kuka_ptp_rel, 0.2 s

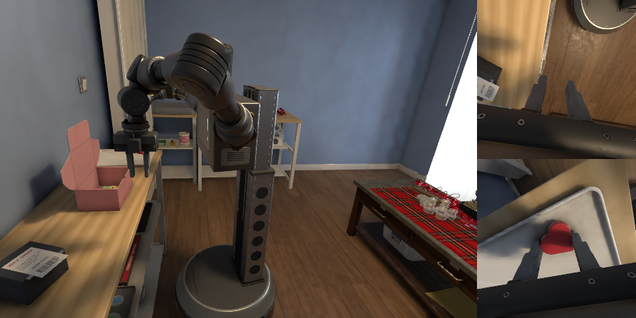R joints 114 71 -129 108 -72 2 58, 414 -513 22, 0 0 -100, -92 38 0, 46. L joints 144 48 -122 131 -76 33 -112, 390 323 243, 0 0 -100, -98 18 0, 30. Torso joints 651. Base. Camera 353 1072 569, -31 -88 -36, -95 32 5

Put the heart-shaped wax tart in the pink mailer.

R: PTP_REL {A1 -0.12, A2 -0.07, A3 0.04, A4 -0.01, A5 0.06, A6 -0.01, A7 0.07}
R: GRIP(8.3)
